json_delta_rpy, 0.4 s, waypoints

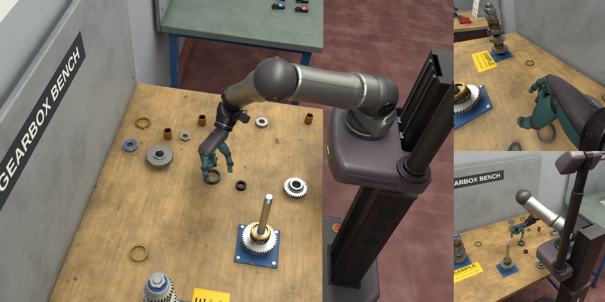R 462 113 122, -33 43 -84, 80 60 -1, 41, tips 15 8 125, 15 85 126, 6 44 74, -10 40 66, -21 39 60. Base. Camera 389 967 1236, 4 -65 -76, -99 -14 6

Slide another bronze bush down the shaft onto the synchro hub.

{"arm": {"position": {"x": 108.6, "y": -124.9, "z": -13.8}, "rotation": {"roll": 1.5, "pitch": 0.6, "yaw": -12.9}, "thumb": {"thumb_x": 0.0, "thumb_y": 0.1, "thumb_z": 0.2}, "index": {"index_x": 0.0, "index_y": 0.6, "index_z": 0.0}, "middle": {"middle_x": 0.0, "middle_y": 0.0, "middle_z": 0.1}, "little": {"little_x": 0.1, "little_y": 0.6, "little_z": -0.7}}}
